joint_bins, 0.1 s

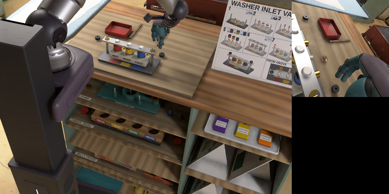R joints 20 58 -25 90 -100 -56 53, 530 -210 1004, -2 4 -100, 83 56 0, 39, tips 15 18 124, 23 72 125, 6 72 125, -10 40 66, -21 39 60. Torso joints 882. Base. Camera -692 -507 1856, 70 20 -68, 29 -96 3

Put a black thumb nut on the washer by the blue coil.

128 134 130 122 132 132 129 92 128 130 129 128 130 129 129 131 129 128 129 128 128 128 128 128 128 128 128
